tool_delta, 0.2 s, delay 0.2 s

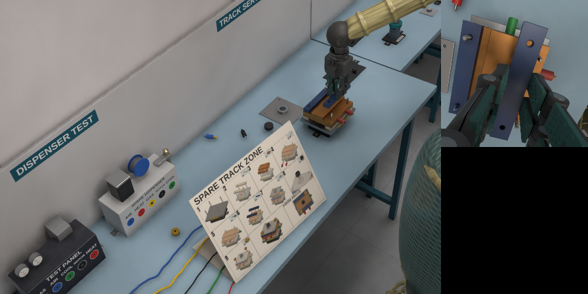R 272 1281 1518, 0 100 0, 76 0 -66, 24. Base. Camera 1440, -8 70 71, 99 11 0

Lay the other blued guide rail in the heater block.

R484524505500500500476 B500500500
